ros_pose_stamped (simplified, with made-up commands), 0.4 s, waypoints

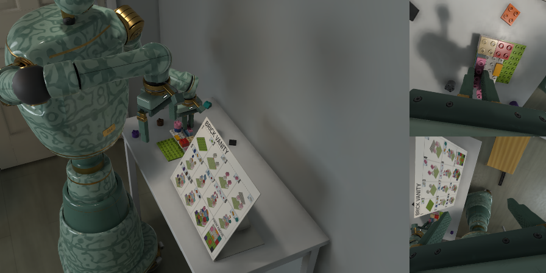R 465 -103 512, 0 0 -100, 0 -100 0, 110. L 219 364 103, 0 0 -100, -48 -88 1, 15. Base. Camera 1122 -869 1302, -43 64 -63, 83 56 2
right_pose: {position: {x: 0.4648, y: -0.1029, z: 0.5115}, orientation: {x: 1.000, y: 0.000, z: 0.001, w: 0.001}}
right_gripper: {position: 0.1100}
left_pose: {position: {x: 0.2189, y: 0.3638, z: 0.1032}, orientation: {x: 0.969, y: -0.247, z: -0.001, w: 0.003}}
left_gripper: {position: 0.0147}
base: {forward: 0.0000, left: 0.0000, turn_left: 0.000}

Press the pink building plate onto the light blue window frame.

right_pose: {position: {x: 0.4648, y: -0.1027, z: 0.5116}, orientation: {x: 1.000, y: 0.000, z: 0.001, w: 0.001}}
left_pose: {position: {x: 0.2193, y: 0.3639, z: 0.1035}, orientation: {x: 0.970, y: -0.244, z: -0.002, w: 0.003}}
left_gripper: {position: 0.0247}
base: {forward: 0.0000, left: 0.0002, turn_left: 0.000}
